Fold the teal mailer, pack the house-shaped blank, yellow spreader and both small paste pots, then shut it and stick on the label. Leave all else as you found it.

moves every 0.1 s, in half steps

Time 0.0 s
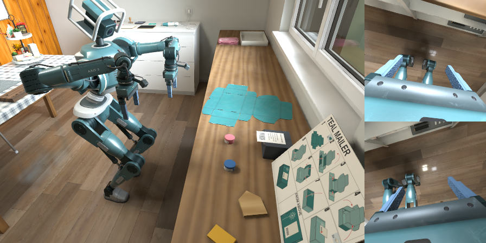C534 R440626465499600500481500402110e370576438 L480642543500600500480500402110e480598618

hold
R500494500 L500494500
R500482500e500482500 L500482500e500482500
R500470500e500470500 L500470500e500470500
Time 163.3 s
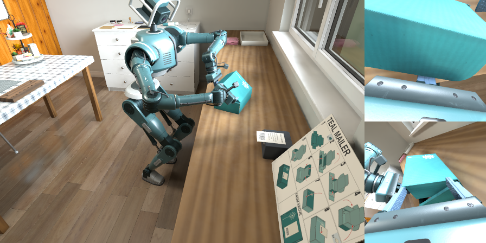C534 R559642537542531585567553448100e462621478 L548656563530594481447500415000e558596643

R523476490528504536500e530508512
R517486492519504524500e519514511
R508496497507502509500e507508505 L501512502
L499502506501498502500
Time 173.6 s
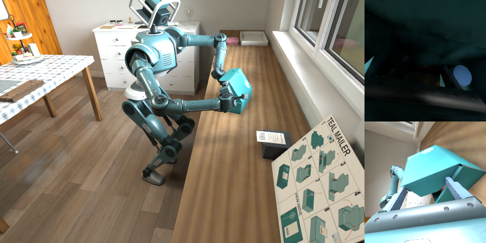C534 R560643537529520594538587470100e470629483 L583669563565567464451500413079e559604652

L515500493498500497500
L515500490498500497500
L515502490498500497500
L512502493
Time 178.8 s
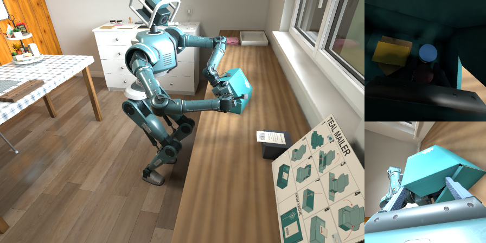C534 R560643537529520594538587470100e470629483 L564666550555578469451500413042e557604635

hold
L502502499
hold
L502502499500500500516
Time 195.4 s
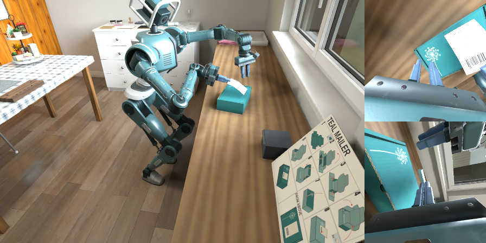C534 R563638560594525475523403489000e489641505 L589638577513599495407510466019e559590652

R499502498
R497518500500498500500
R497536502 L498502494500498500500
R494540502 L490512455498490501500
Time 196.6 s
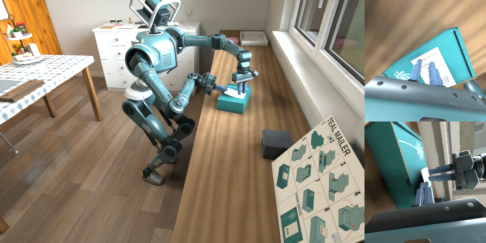C534 R560653561594526476524403489000e483647505 L579653552505600498406504465019e553597625

R500504500 L500524500
L500514500
hold
hold
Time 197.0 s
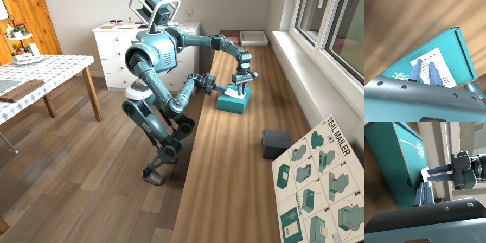C534 R560653561594526476524403489000e482647505 L579654552504600498406503465019e553599625

R500500500500500500512 L501512502
hold
hold
hold
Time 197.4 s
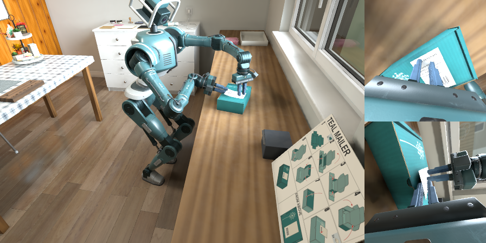C534 R560653561594525476524403489012e482647505 L579654552504600498406503465019e553599625

R492498503
R479494509
R465494517
R452498523
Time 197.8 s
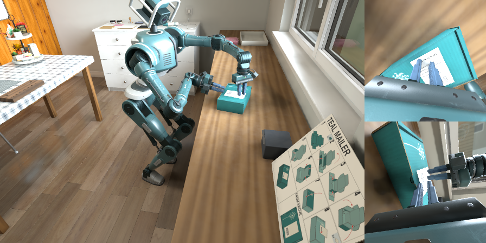C534 R554652564594526476524403489012e482648505 L579654552504600498406503465019e553599625

R460514527505500509500
R482538532513500526500
R503548526514500530500
R518540506
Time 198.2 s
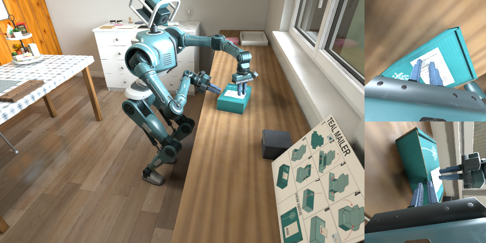C534 R551659569589541479538409483012e482652510 L579654552504600497406503465019e553599625

R519524495502500506500
R511510494
hold
hold
L486512508
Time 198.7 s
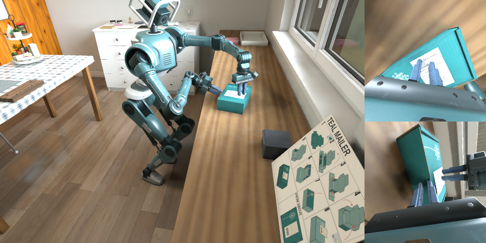C534 R552660569589541479538409483012e482652510 L579654552505600497406503465019e553599625

Re505494496 L471512515
L459514519
L455514520
L458514521
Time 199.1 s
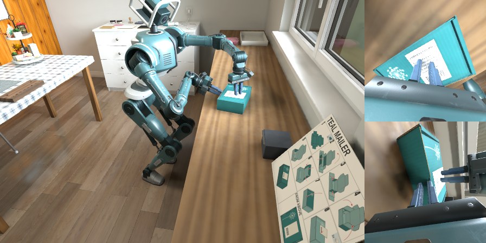C534 R552661569589541479538409483012e482652510 L574654555506600497407504464019e555599630

L458512521
L458512521
L458512521e505494519
L458512521e505496516
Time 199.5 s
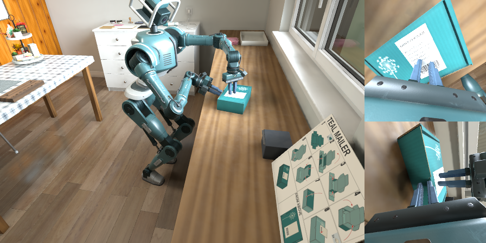C534 R552661569588541479538409483012e482652510 L566655558506600497407504464018e557598635

L459512519
L471512515
hold
hold
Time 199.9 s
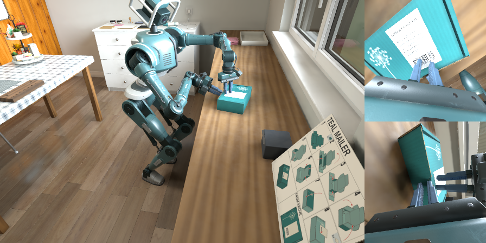C534 R552661569588542479539409483012e482652510 L561655560505600497407504465019e557598637

hold
R491492502500500500538 L498490504503500500531
R478482502503502500500 L498472507
R473464478512512503500 L502456519498498497500
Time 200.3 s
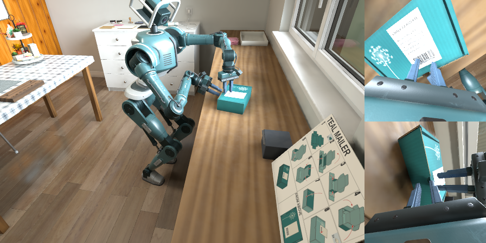C534 R550659569588542479539410482027e482652510 L561653561505600498407504465033e557597637

R472450445525522509500 L508452539495494494500
R471434408537536514500 L516452566491488489500
R468426388545546518500e491486476 L520456586489484486500e508472603
R472436400544542517500e502474470 L520464586489484486500
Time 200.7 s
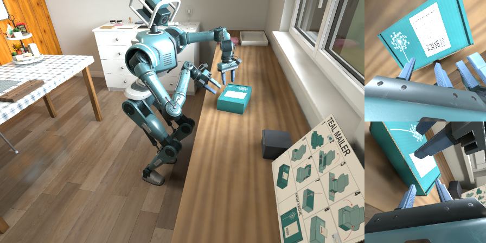C534 R545646552578556471539421452050e480651506 L563643573513599493410509457050e559592653

R482452425534534511500e516426439 L517476576490484487500
R485460436530532509500e517392421 L516480569491486489500
R486460437529530511500e503398429 L516480569491488489500
R482460435536534513500e486416440 L520476594490484485500
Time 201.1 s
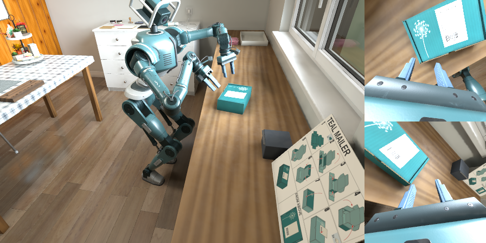C534 R541637537565569469530438427050e482634493 L567638589523597487416513448050e557590671

R480458429546544517500e476424447 L531468636484474477500
R471466441553552519500e474434457 L530468642481472476500
R461498480555552521500e478460472 L518480588489484486500
R462522507544542517500e483480485
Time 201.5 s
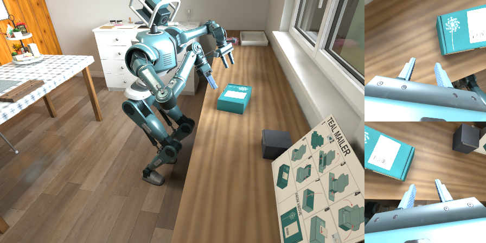C534 R535632527545587477506472404050e477621484 L572632613538591482427517434050e546591698

R479520509523524510500e492492493 L502500499
R494506505508508504500 L500502500
R500502503
hold
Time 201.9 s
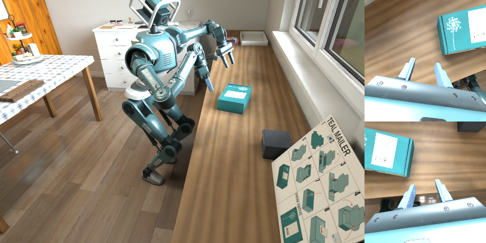C534 R533634528538591482497482402050e475620483 L572632613538591482427518434050e546591697

hold
L510504449501492507495
L521508397501486517500
L524514369503484523500
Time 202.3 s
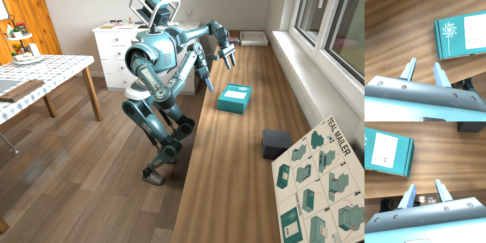C534 R533634528538591482497482402050e475620483 L574633603534593485429514431045e552590686

L520514377503484520500
L518518384503484520500e526496368
L516522385505484519500
L515524384505484519500
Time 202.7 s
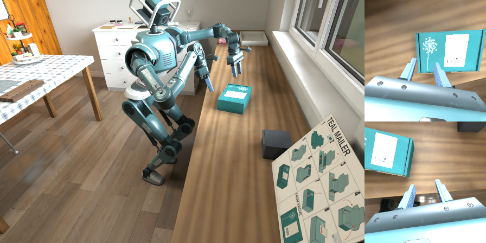C534 R533634528538591482497482402050e475620483 L578637578520597491436506423045e559589658

L512528383505486519500
L511534387506486518500
L509538399507488515500
L505544425503492510500
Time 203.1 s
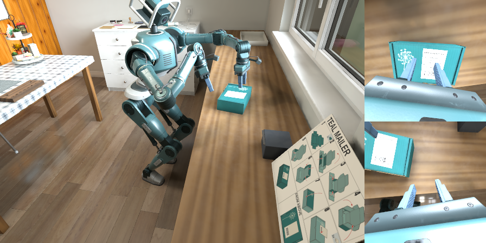C534 R533634528538591482497482402050e475620483 L580643555507600498444502417045e554594628

L503548459501494507500
L503550485
L502546493
L500536497e501512502
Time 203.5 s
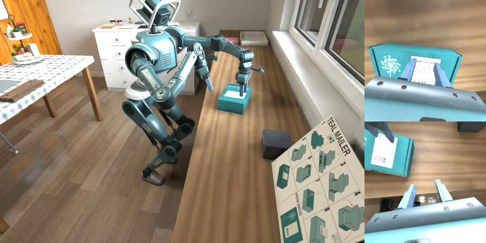C534 R533634528538591482497482402050e475620483 L581653549504600498446501416045e551599620

L500524500
L501518502
hold
hold
L501496502
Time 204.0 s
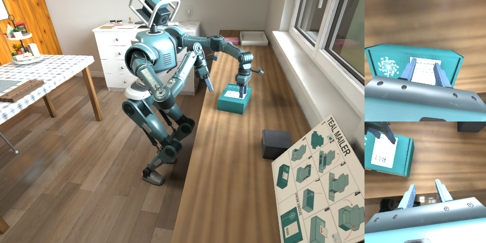C534 R532634528539591482497482402050e475620483 L581654549504600497446500416045e551599621

L499472506502502499500
L498442527498504494500
L496424557496506488500
L495428588495510484500e536456617
